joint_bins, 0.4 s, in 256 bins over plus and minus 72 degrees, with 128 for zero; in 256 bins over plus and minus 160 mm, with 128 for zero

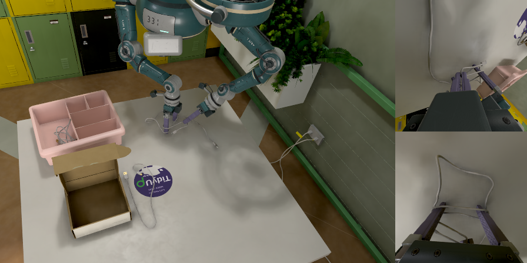R joints 24 -11 -84 68 -157 82 171, 164 82 763, 0 0 -100, -100 0 0, 76. L joints 20 70 -98 114 -42 -10 -151, 145 148 801, 26 -58 -77, 89 -16 43, 3. Torso joints 632. Camera 1058 471 1762, -66 -19 -72, -38 92 10

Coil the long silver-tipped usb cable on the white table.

121 126 138 127 118 131 128 255 113 124 137 132 124 112 143 0 128
